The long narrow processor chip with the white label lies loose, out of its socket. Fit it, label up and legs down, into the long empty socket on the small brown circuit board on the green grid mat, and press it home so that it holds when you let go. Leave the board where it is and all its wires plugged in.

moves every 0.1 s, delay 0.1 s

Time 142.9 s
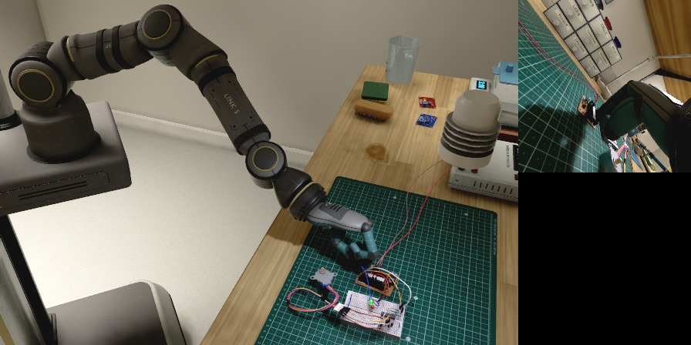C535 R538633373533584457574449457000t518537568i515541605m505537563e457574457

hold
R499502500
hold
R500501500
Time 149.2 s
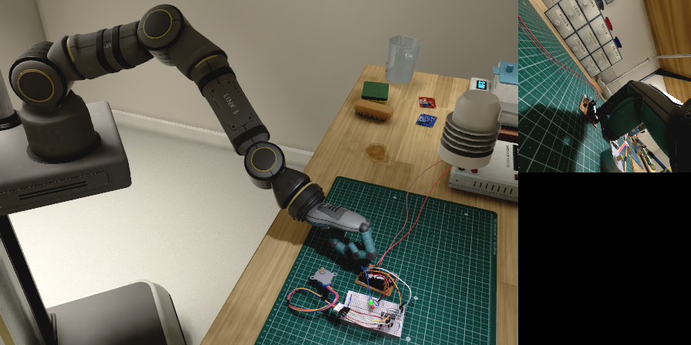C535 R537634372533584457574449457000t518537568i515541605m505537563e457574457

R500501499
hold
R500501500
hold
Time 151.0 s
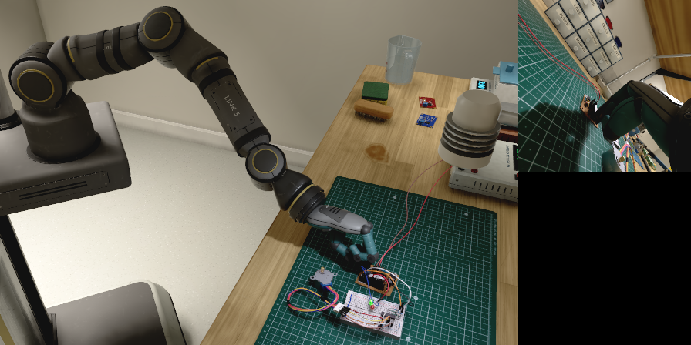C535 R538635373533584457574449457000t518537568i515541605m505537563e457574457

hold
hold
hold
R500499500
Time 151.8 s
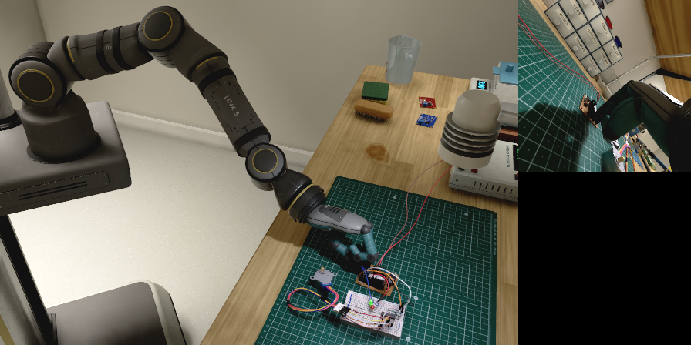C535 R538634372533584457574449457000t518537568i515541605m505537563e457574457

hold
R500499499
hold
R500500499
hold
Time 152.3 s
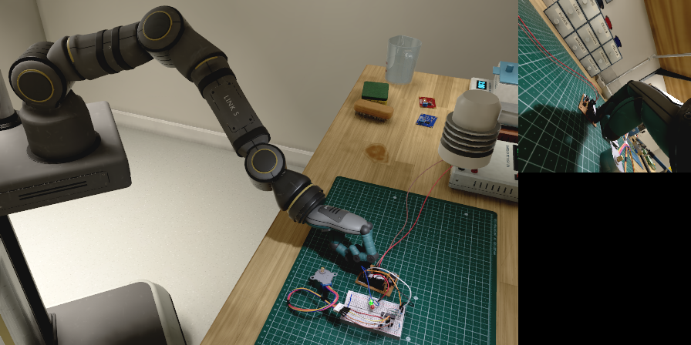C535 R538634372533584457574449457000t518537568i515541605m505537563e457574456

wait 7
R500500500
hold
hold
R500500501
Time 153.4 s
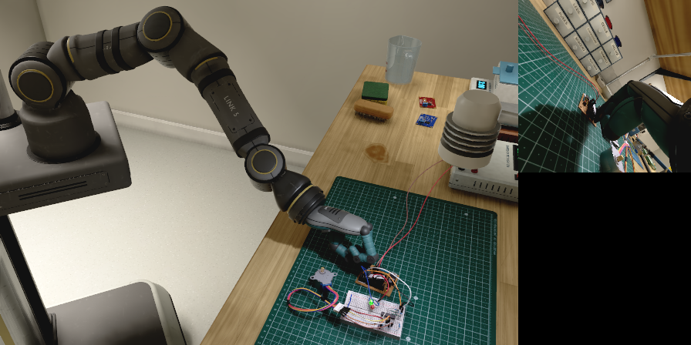C535 R538634372533584457574449457000t518537568i515541605m505537563e457574456

hold
R501500502
hold
R501500502
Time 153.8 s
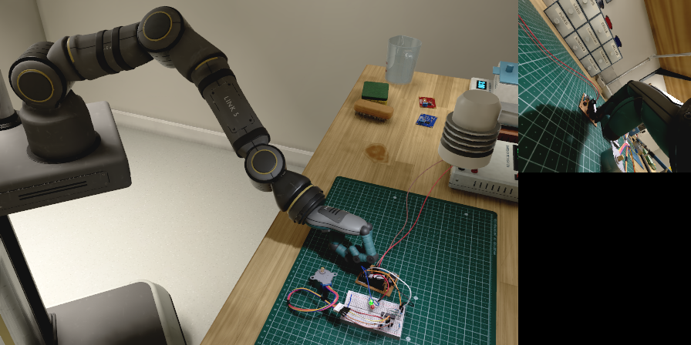C535 R538635372533584457574449457000t518537568i515541605m505537563e457574457

hold
R501499502
hold
hold
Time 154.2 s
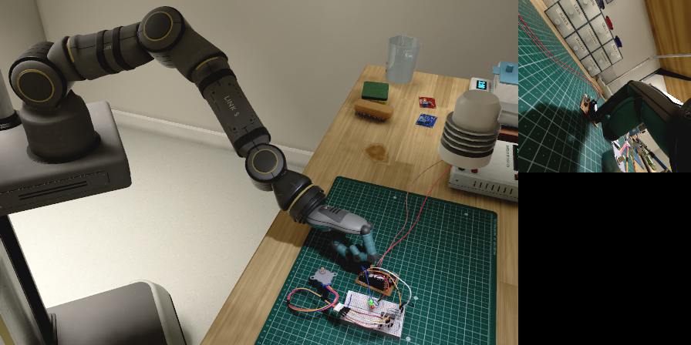C535 R538635373533584457574449457000t518537568i515541605m505537563e457574457

hold
R500500500
hold
hold
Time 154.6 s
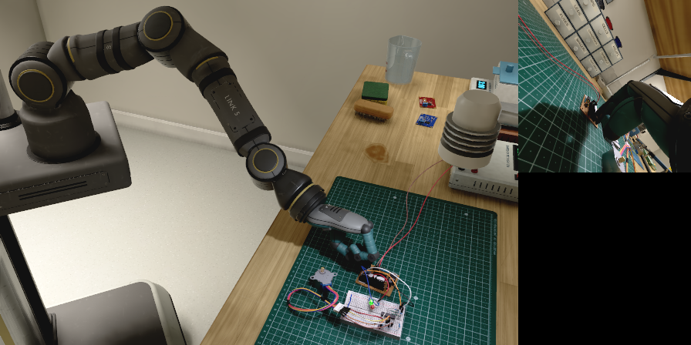C535 R538634373533584457574449457000t518537568i515541605m505537563e457574457

hold
hold
hold
hold
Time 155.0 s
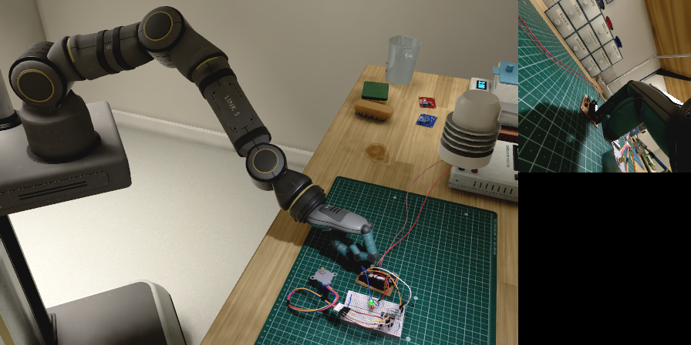C535 R538635373533584457574449457000t518537568i515541605m505537563e457574457

R500499501
hold
hold
hold
hold
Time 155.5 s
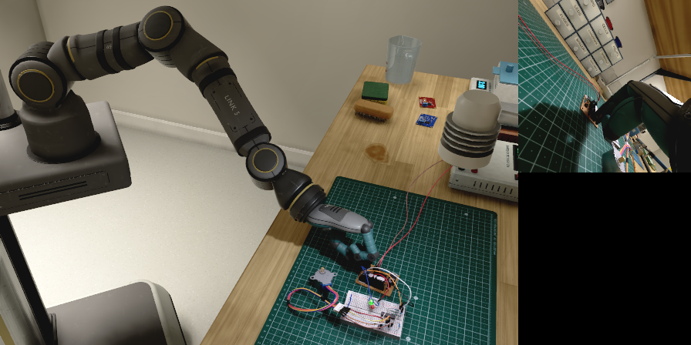C535 R538634373533584457574449457000t518537568i515541605m505537563e457574457

hold
hold
hold
hold
R501500501
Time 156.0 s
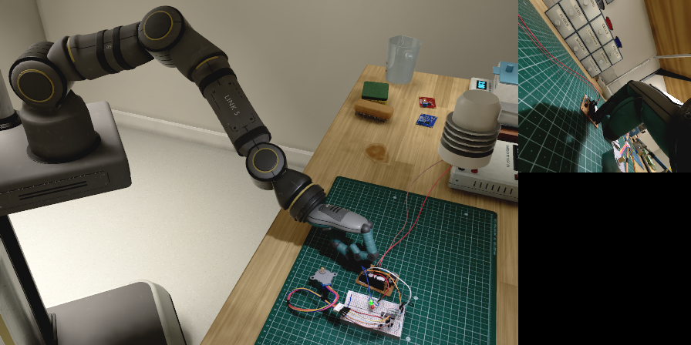C535 R538634373533584457574449457000t518537568i515541605m505537563e457574457

hold
hold
hold
hold
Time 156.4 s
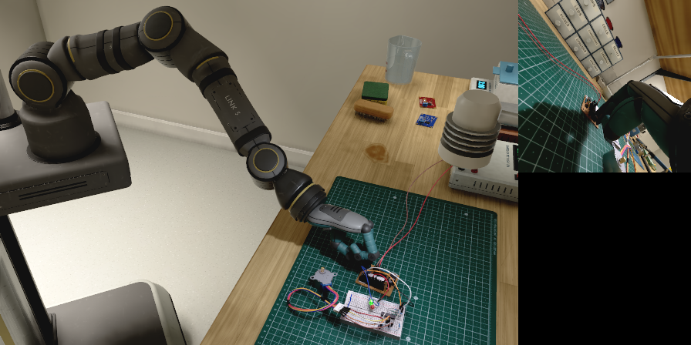C535 R538634373533584457574449457000t518537568i515541605m505537563e457574457

hold
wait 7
R500498500
R500497500
R500496500
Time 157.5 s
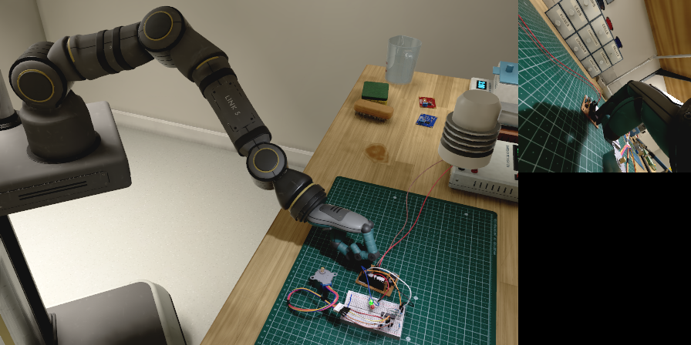C535 R538634373533584457574449457000t518537568i515541605m505537563e457574457

R500495500
hold
hold
hold
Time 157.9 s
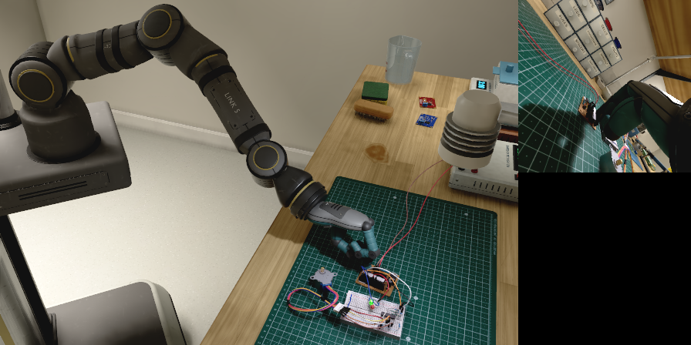C535 R538633373533584457574449457000t518537568i515541605m505537563e456573457

R500499501
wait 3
R501500499502500502500
R502499498503500505500
R502498498504500507500
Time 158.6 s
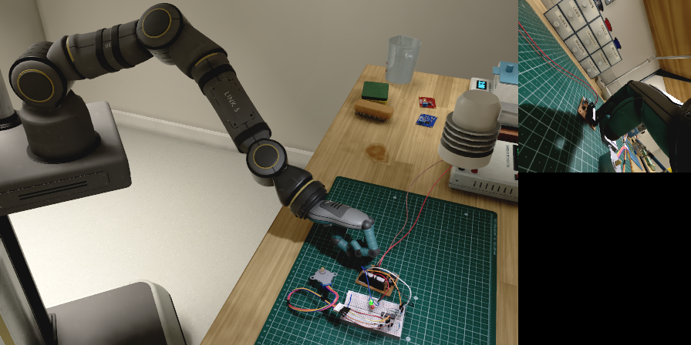C535 R538633373532585457574450456000t518537568i515541605m505537563e456572455

R502498498504501508500
R502498498504501508500
R503498498505501507500
R503498498505500507500
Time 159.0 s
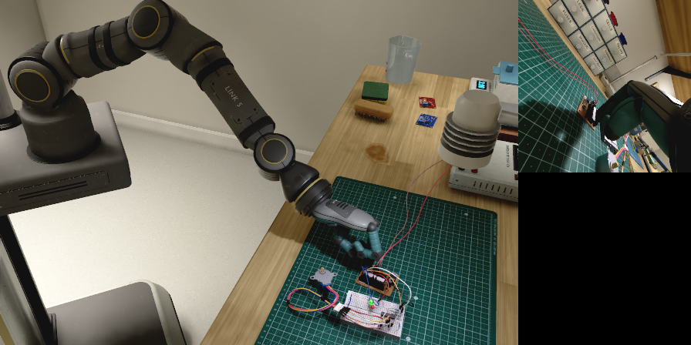C535 R539633373524589461578458453000t518537568i515541605m505537563e453568448

R503497498505500507500
R503497498504500507500
R502497498504500507500
R502499498503500505500
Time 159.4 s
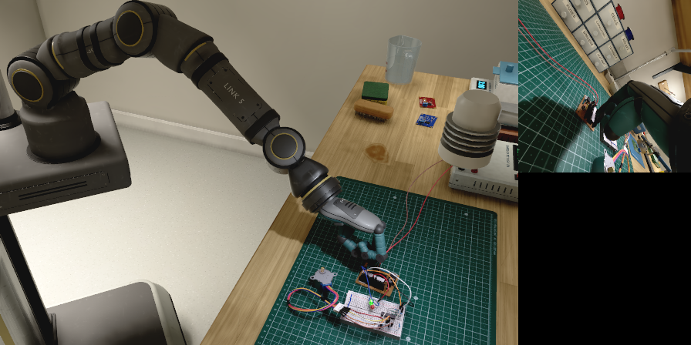C535 R540633372517592465581467451000t518537568i515541605m505537563e450566439

R501501498
R501503499
R500504500
R500503500
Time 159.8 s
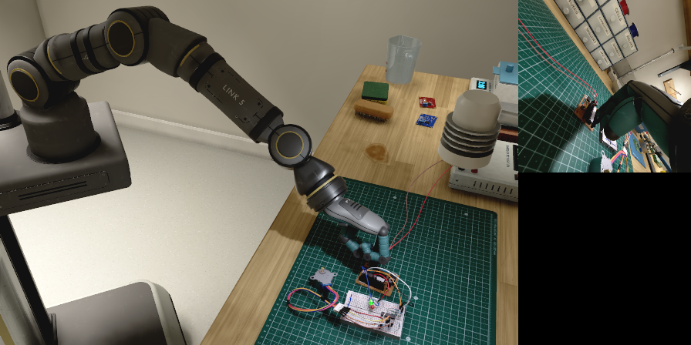C535 R540633371514594468582471451000t518537568i515541605m505537563e449567436

hold
hold
hold
hold
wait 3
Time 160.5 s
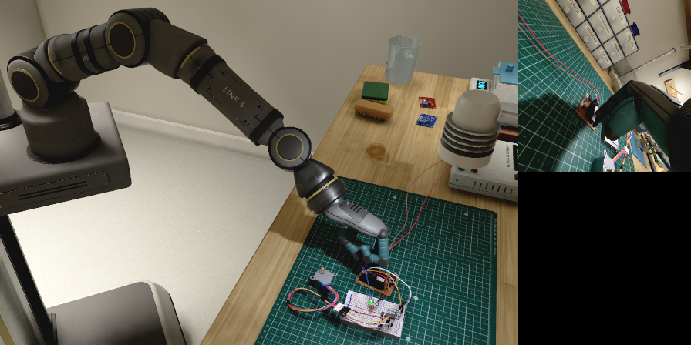C535 R540634371514594468582471451000t518537568i515541605m505537563e449567437

R500501501
R500502500
R500503500
R500503500
hold
Ri500499500
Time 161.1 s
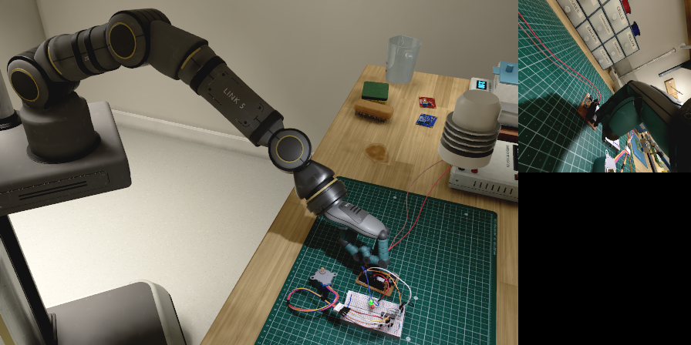C535 R540634371514594468582471451000t518537568i515541605m505537563e449567437

hold
R500502500
hold
hold
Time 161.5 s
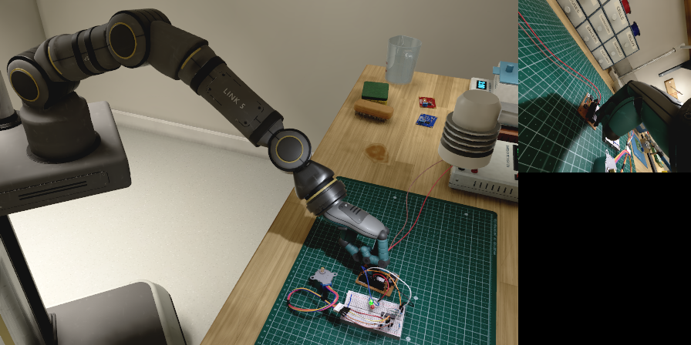C535 R540634371514593467582470451000t518537568i515540605m505537563e449567437

Ri499500500
R500504501
R500505500
hold
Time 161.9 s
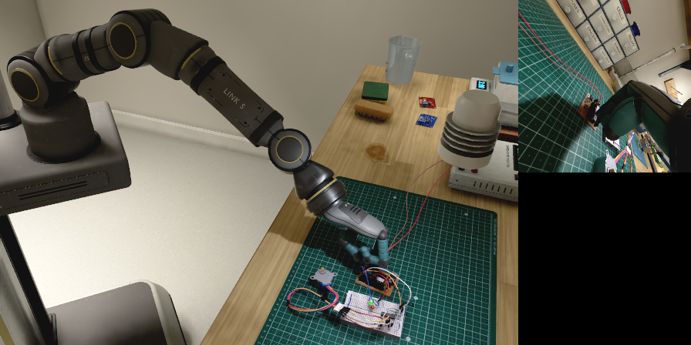C535 R540634371514593467582470451000t518537568i514540605m505537563e450568437

R500505500
hold
hold
hold
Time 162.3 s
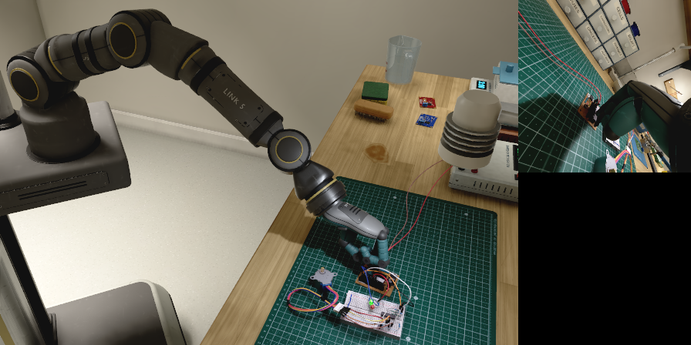C535 R540634371514593467582470451000t518537568i514540605m505537563e450568437

R499506500500500500500
R499506500499500499500
R499507501499500498500
R499507500
R499506500499500499500
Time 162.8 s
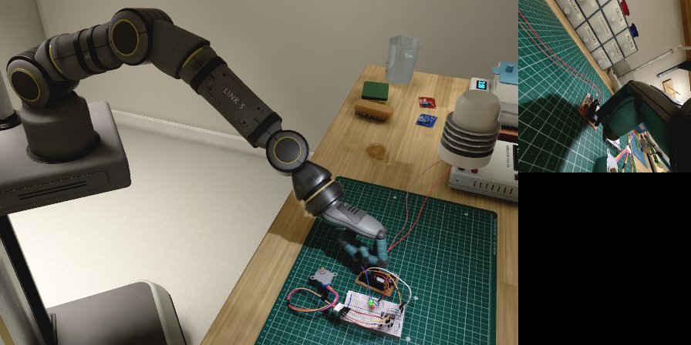C535 R540635372517593466581468451000t518537568i514541605m505537563e450567439

Ri500498499
hold
hold
hold
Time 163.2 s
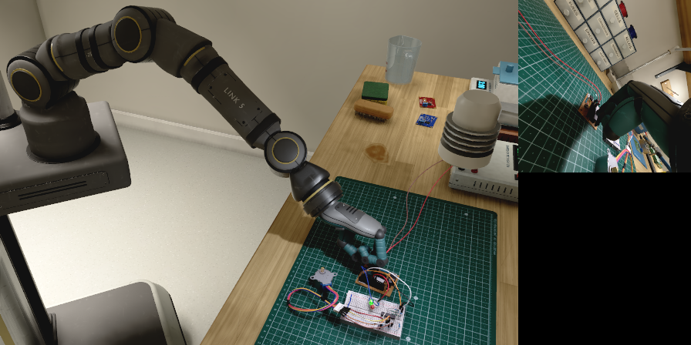C535 R540634372518592465581466452000t518537568i514542605m505537563e451567440

Ri501496498
R499507499
Ri500496499
hold
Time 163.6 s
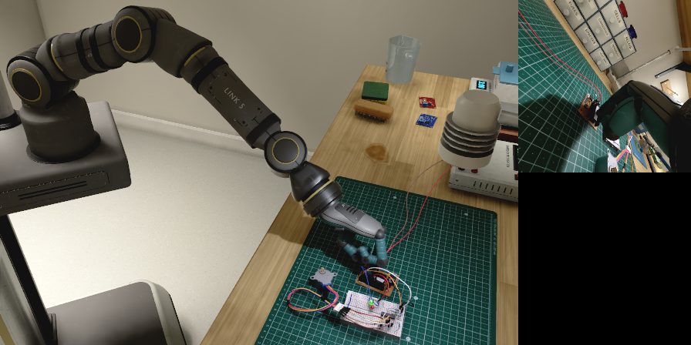C535 R540634372518592465581466452000t518537568i514542605m505537563e451567440

hold
R499506499
Ri500496499
hold
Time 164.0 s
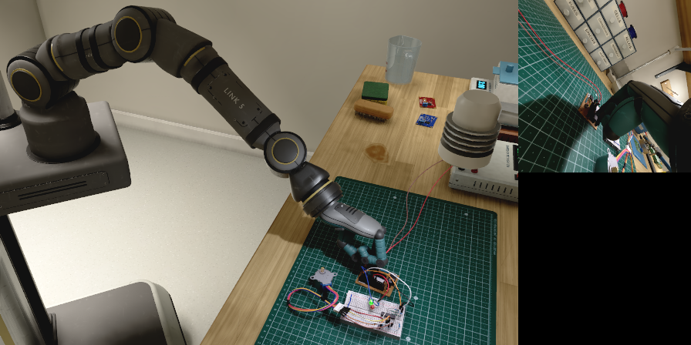C535 R539635372518592465581466452000t518537568i514541605m505537563e451567440

hold
Ri501496498
Ri501495498
hold
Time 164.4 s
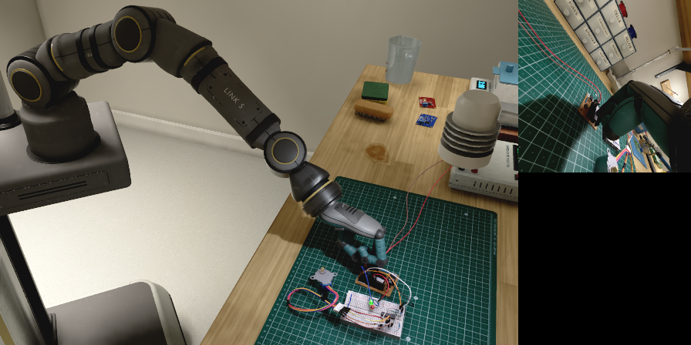C535 R539634372518592465581466452000t518537568i514541605m505537563e451567440

R500505500i500497499
R500504500
R500503500i500496499
R500501500
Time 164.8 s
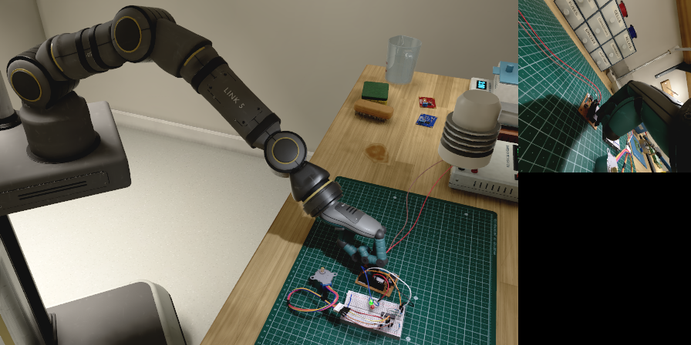C535 R539634372517592465581467452000t518537568i514541605m505537563e451567440

R501500501i501494498
R501498501i501495498
R500497501
R500497500501500501500i500497499
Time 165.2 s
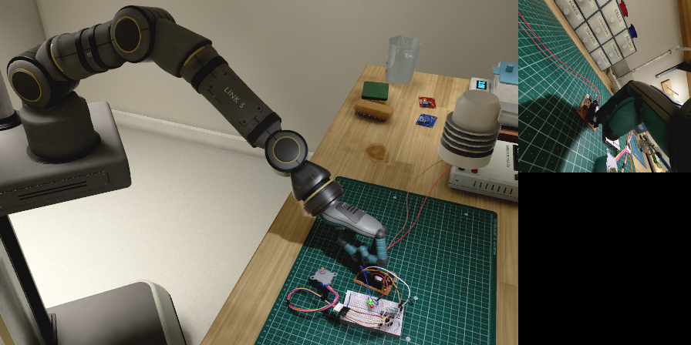C535 R540634372517592466581467452000t518536568i515536603m505537563e450567440

R500497500i499503501
R501498500502500502500t500501500i499504502
R500499499502500503500
Ri500502501
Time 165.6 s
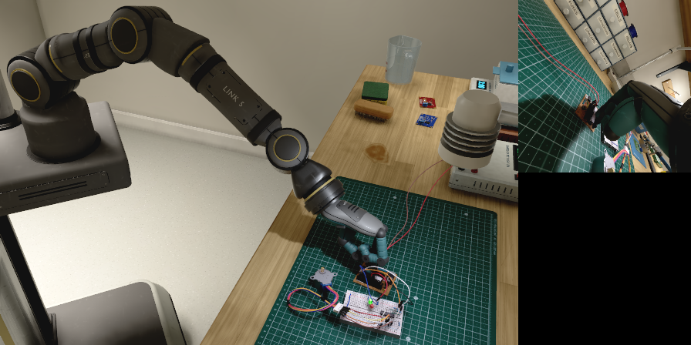C535 R540634372515593467582470451000t518537568i515539604m505537563e449567437

hold
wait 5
R500500501
R499500502
hold
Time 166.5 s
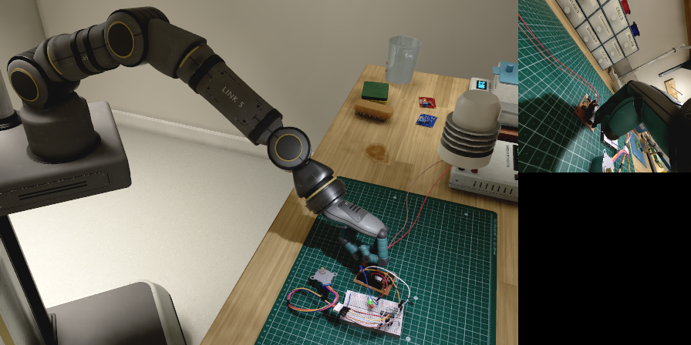C535 R539634371514594468582471451000t518537568i515540605m505537563e449567436

R498500502
hold
R499499501
hold
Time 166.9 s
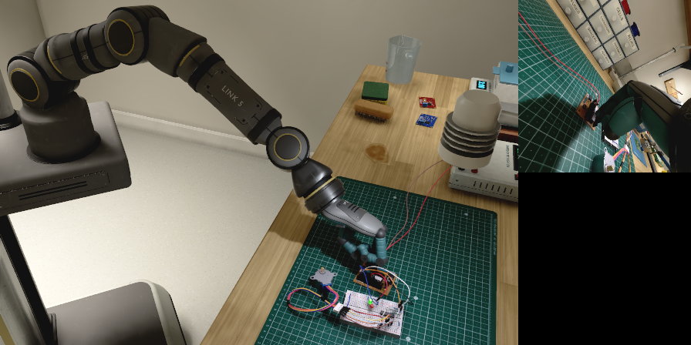C535 R539634372514594468582471451000t518537568i515540605m505537563e449566437

hold
hold
R501500500
R501501500
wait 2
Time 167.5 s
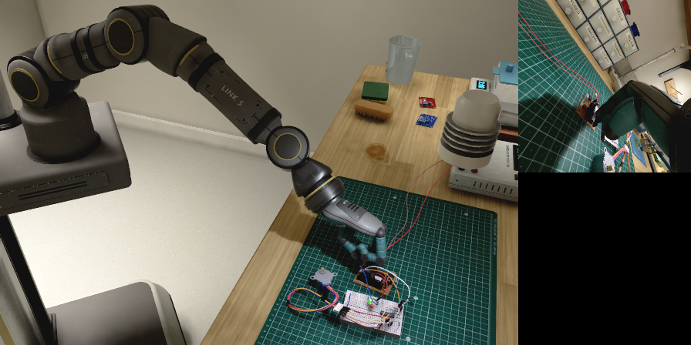C535 R539634372514594468582471451000t518537568i515540605m505537563e449566437

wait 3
R500500500
hold
R500501500
hold
R500502500
hold
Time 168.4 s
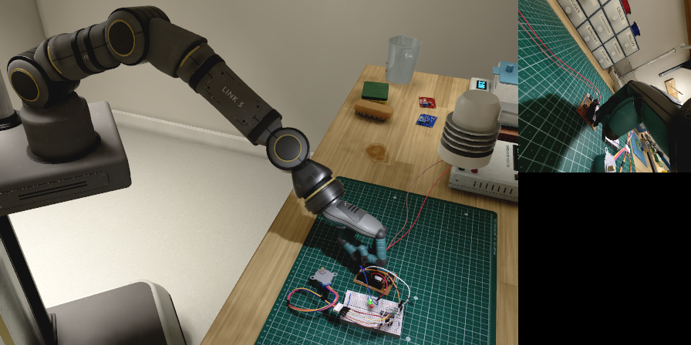C535 R539634372514594468582471451000t518537568i515540605m505537563e449566437

hold
hold
Ri499501500
hold
hold
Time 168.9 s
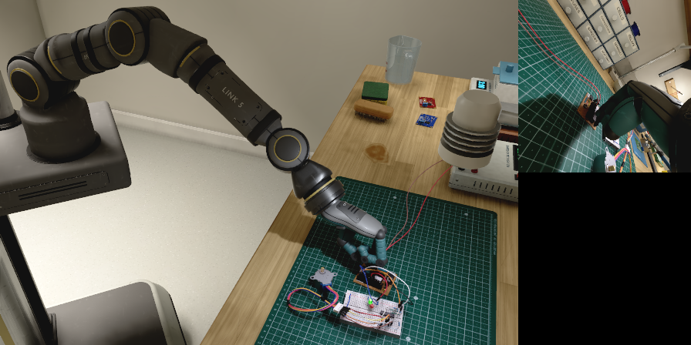C535 R539634372514594468582471451000t518537568i515540604m505537563e449567437

R500502500i499502501
hold
R500503500
R500504500
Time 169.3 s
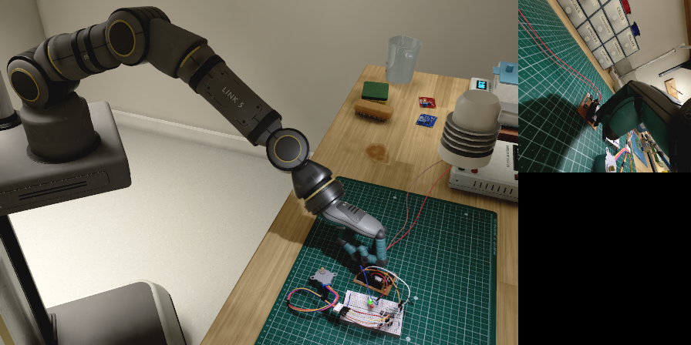C535 R539634372514594468582471451000t518537568i514540605m505537563e449567437

hold
Ri499500500
R500504500
hold
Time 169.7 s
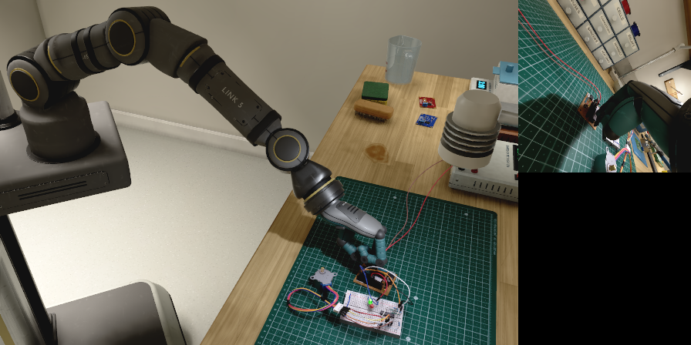C535 R539634372514594468582471451000t518537568i514541605m505537563e449567437

hold
R500504500
R500504501i500499500
R499504501
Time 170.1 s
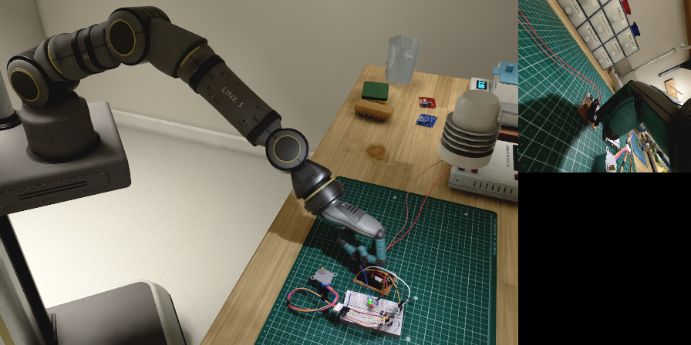C535 R539634372514594468582470451000t518537568i514541605m505537563e449567437

hold
hold
hold
Ri500497499
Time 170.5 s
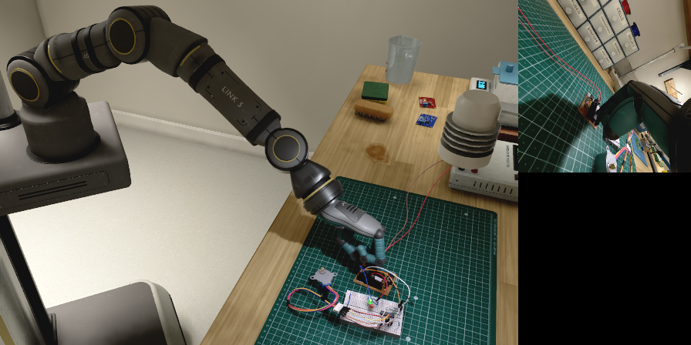C535 R539634372514593468582470451000t518537568i514542605m505537563e449566438

hold
hold
Ri500496499
R500504500500499501500
R500504500500498501500
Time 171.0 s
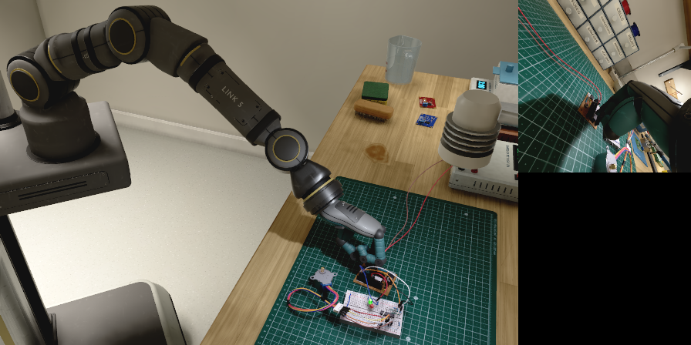C535 R539634372514593468582470451000t518537568i514541605m505537563e449566438

R499503500500497501500
R499503500500497501500
R499503500500497500500
hold
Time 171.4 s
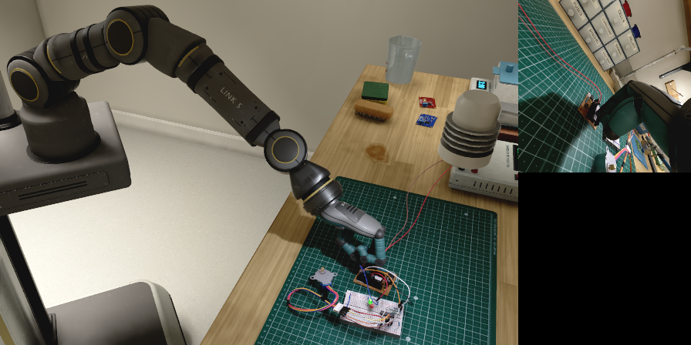C535 R539634372515593468584471454000t518537568i514541605m505537563e448566436

hold
hold
hold
hold
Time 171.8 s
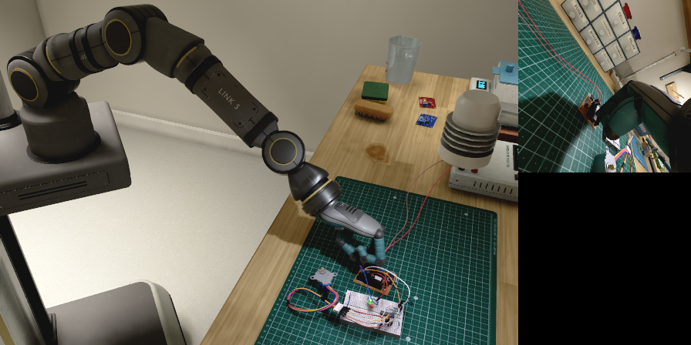C535 R539634372516593468584470455000t518537568i514541605m505537563e448566436

R499504500i500498499
R499505500
hold
R499506501i500497499
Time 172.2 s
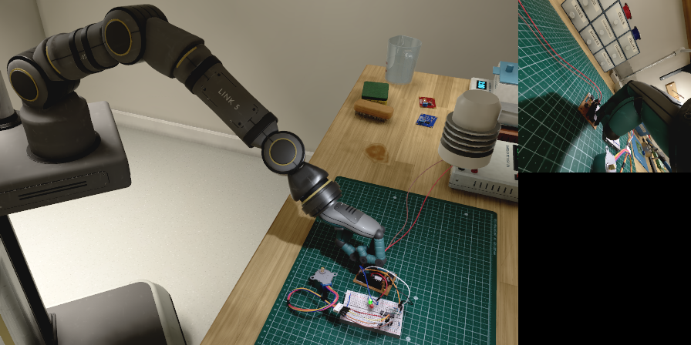C535 R539635372516593468584470455000t518537568i514540604m505537563e448566436

hold
Ri500498499
R499506500
hold
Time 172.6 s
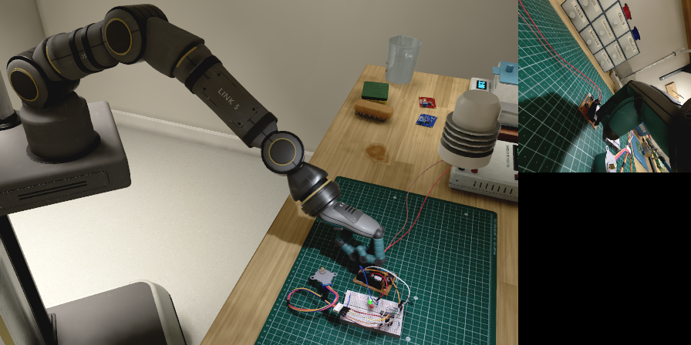C535 R539635372516593468584470455000t518537568i514541605m505537563e448566436

hold
hold
R498506499
R498507499
hold
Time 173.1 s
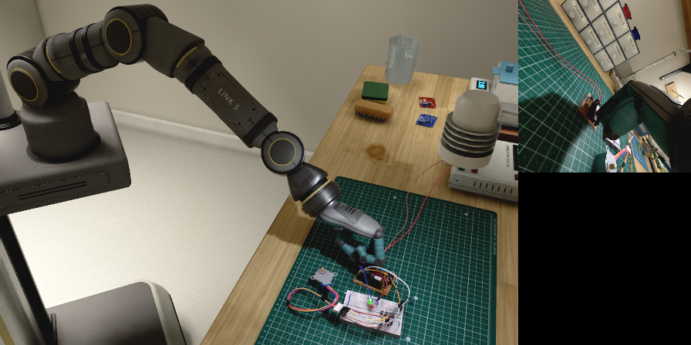C535 R539635372516593468584470455000t518537568i514540605m505537563e448566436

R498507499501500502500
hold
Ri500499499
Ri500499499
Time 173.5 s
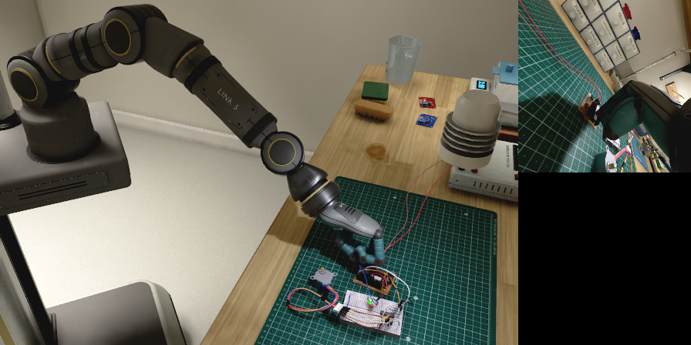C535 R539635372516593468584470455000t518537568i514540605m505537563e448566435

R498507499500500501500i500499499
Ri500500499
Ri500500499
Ri500500499
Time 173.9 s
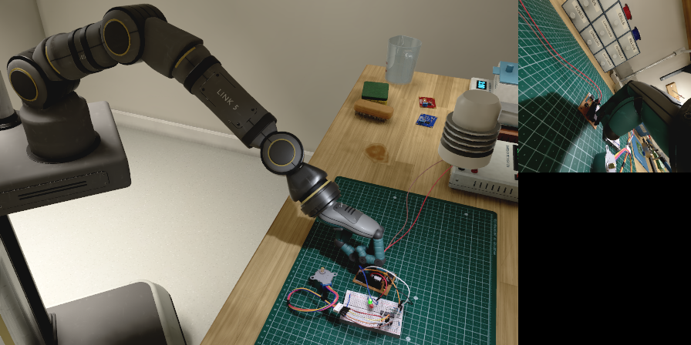C535 R538635372516593468584470455000t518537568i514540605m505537563e448565436

R499507499i500501499
Ri500501500
Ri500502500
Ri500502500
Ri499503500
Ri499503500
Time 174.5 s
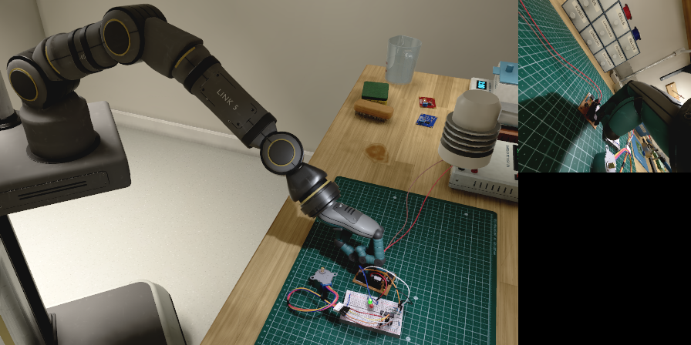C535 R538635372516593468584470455000t518537568i514541605m505537563e448566436

R499508499501501501500i499503500
Ri499503500
R499508499501502501500i499504500
Ri499504500
